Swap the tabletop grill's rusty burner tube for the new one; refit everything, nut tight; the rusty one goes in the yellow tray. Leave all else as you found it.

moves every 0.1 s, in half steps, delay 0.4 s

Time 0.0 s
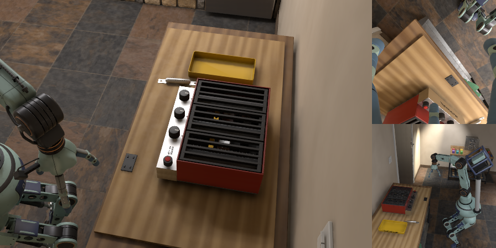C550 R425713382500600500481500598142t500418647i571541647m429541647e357646435

hold
R500496500
R500486500e498486498
R500474500e498472498
R500462500e497462496
R500454500e498460498
R502446500e498460498
R502454500e500462498
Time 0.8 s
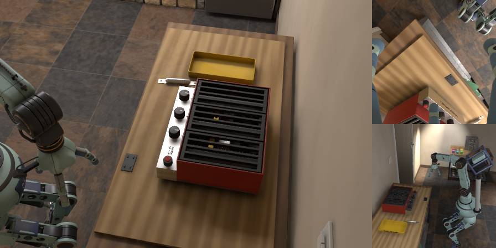C550 R425710382500600500481500598142t500418647i571541647m429541647e356645435

R500460500e498460498
R500460500e498458498
R500460500e498458500
R500458500e498458500
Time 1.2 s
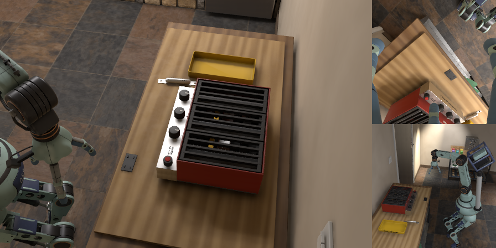C550 R425699382500600500481500598142t500418647i571541647m429541647e356635434

R502458502e500456500
R502458502e500454498
R502458500e498454498
R500460500500500498500e498452498
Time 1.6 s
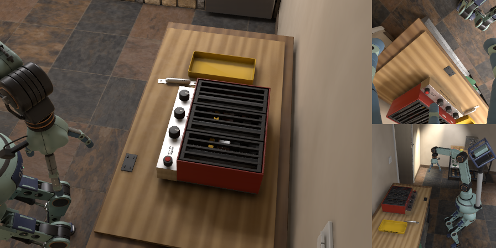C550 R425690382500600500481500598142t500418647i571541647m429541647e356625434

R500462500e498452498
R500464500500500500500e500452498
R500474500e501452496
R500488498e502466498
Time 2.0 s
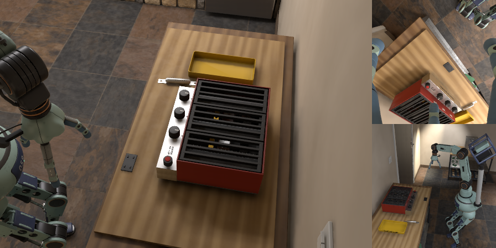C550 R425681382501600500481500598142t500418647i571541647m429541647e356618434

R498498498500500502500
hold
hold
R498496500
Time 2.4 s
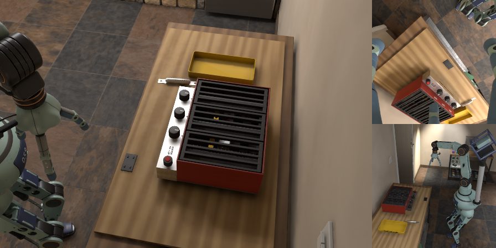C550 R425675382501600501481500598142t500418647i571541647m429541647e355608434

hold
B503501497
B510506487
B522513472
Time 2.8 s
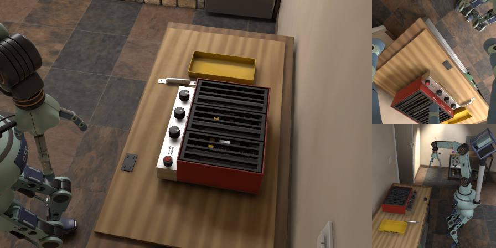C550 R424675382500600501481499598142t500418647i571541647m429541647e355606433

B534520458
B544525447
R507500504 B550528440
B552529437
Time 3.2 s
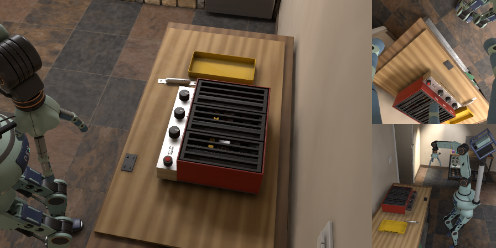C550 R425675381500600501483499599142t500418647i571541647m429541647e357606434

B551528436
B547526441
B540522451
B529517463
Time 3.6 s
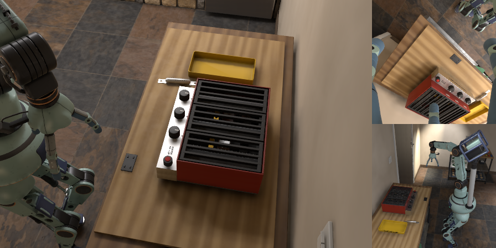C550 R432675382500600501500499600142t500418647i571541647m429541647e371606445

B517510478
hold
hold
hold
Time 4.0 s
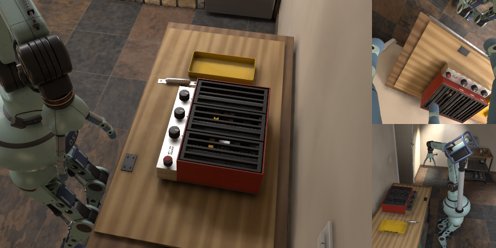C550 R440675381500600501518499598142t500418647i571541647m429541647e393606454

hold
hold
hold
hold
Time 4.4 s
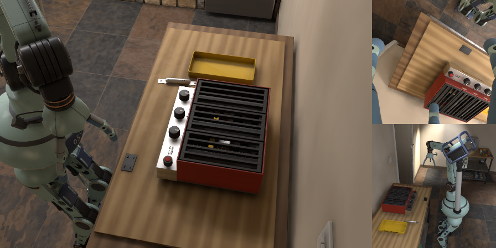C550 R439675381500600501519499598142t500418647i571541647m429541647e394606455

R509500506
R524500518t500505500i495497500m505497500
R546500537t500512500i490494500m510494500
R566500553i490494500m510494500
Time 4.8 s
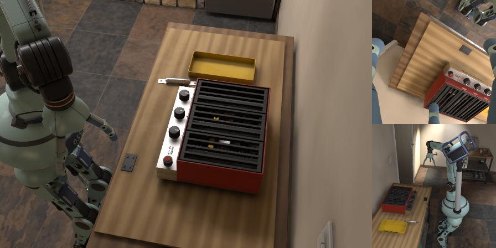C550 R439675381500600501519499598142t500418647i571541647m429541647e394606455

R580500564t500509499i491495499m509495499
R592502571t500506500i491495500m509495500
R598514577t500506500i490495500m510495500
R599530578t500506500i490494500m510494500
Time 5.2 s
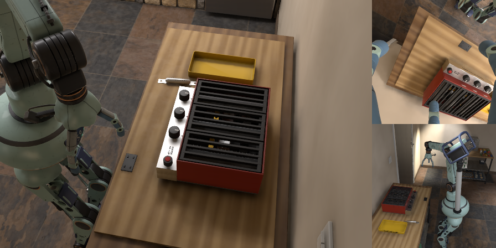C550 R447675386500600500519500598130t500427647i563536647m437536647e395606456

R598552577t500507500i491495500m509495500
R598570577t500508500i496498500m504498500
R598578577t500508500i497498500m503498500
R598582577t500502500i499499500m501499500
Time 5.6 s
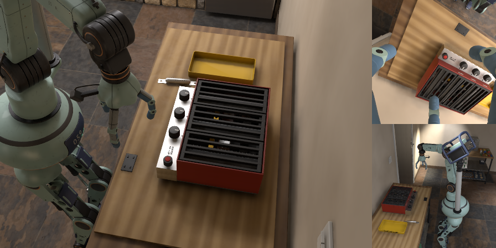C550 R466677402500600500519500598107t500435647i552530647m448530647e398607457

R598584577t500506500i485491498m515491498
R599584578t500502500i499499500m501499500
R598582577t500503500
R598584577t500501500
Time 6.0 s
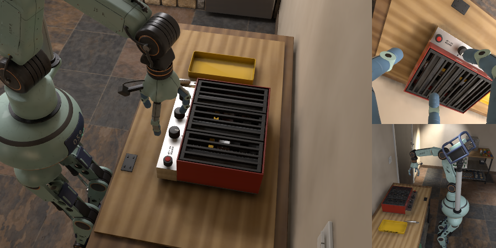C550 R488692419499600500519500598092t500445647i546527647m454527647e409610456

R599586578i503502500m497502500
R597582575
R588578569499498498500
R573570557
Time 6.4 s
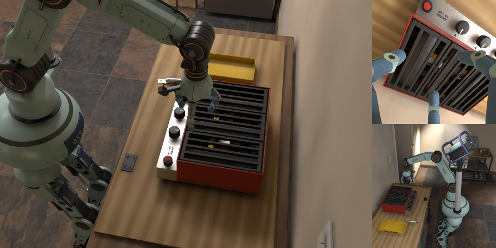C550 R511712439499600500519500598085t500448647i543525647m457525647e432621457

R551552538501500497500
R531532522
R514514510
R504504502
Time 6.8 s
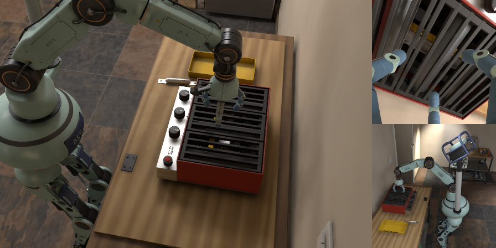C550 R528727453499600500518501598087t500448647i544526647m456526647e446633460

hold
hold
hold
R499506498
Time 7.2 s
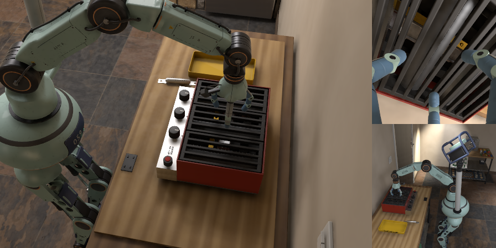C550 R534733457500600500518500598087t500448647i544526647m456526647e453641462

R497512499
R496520501
R496528501500502500500
R497534499
R500534500
R500524500
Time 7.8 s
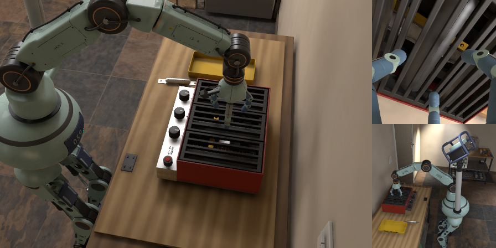C550 R534734457500600500518500598087t500448647i544526647m456526647e453641462

R500514500
R500508500
hold
Rt500505500m505498500
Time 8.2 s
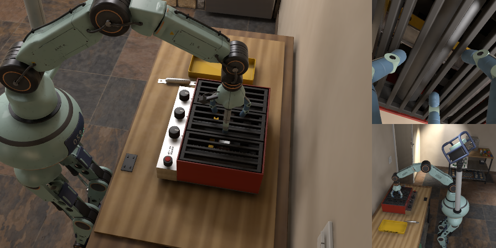C550 R533741457500600500519500598086t500449647i545525647m456526647e454643462

hold
Rt500500499
Rt500499500m504497500
hold
Rm504497500
Rt500506500i492497500m507496500
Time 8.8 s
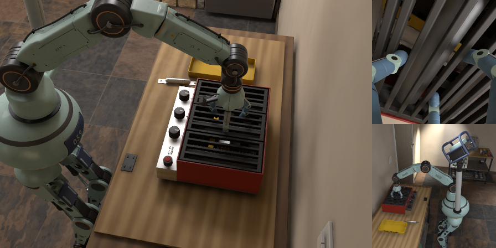C550 R533742457500600500519499598084t500451646i545525646m457525647e454643462

Rt500517497i479489496m520488496
Rt500527494i467482491m532482490
Rt500529492i469480489m532480488
Rt500534490i475478490m526477488
Rt500535490i484477492m517477491
Rt500533491i485476492m514476492
Ri486475492m513475492
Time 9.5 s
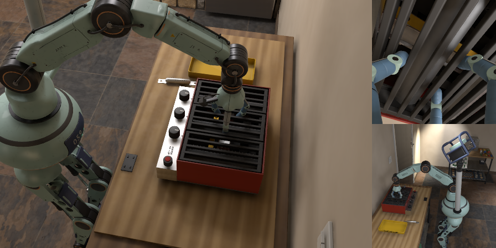C550 R533742457500600500519500598066t500453646i530524645m471523645e455643462

hold
R500500500i488475492m512474492
R500492500
R500482500i489475493m510474492
R499466498i490474493
R498454494500496500500i491475492m509474492
R496456479500486500500
R491474461500474500500i492474492m507474492
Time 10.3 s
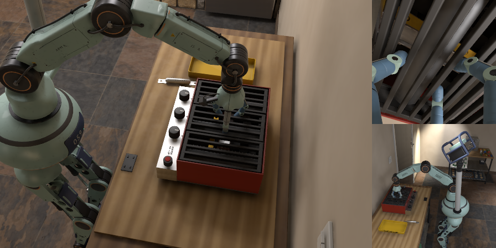C550 R533742457500600500519500598062t500451647i528521645m474521645e454643462

R488488441500462500500
R485494433500456500500i494474493m506474493
R487494444498464501500
R491494465497476499500
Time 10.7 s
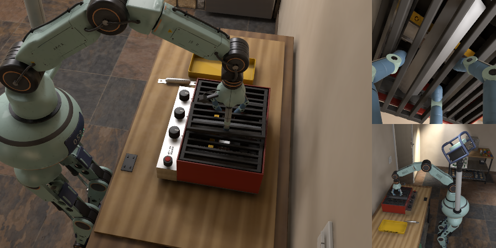C550 R533735453500600501509499600062t500450647i528520645m474520645e452640460

R496494483497488499500
hold
hold
hold
